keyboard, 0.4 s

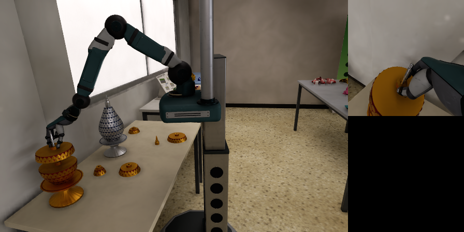R -568 398 893, -11 93 -36, -97 -2 23, 13, tips 15 27 124, 15 66 125, 7 45 62. Base. Camera 677, -2 31 95, 100 6 0

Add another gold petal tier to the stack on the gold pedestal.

> f37 s1 x13
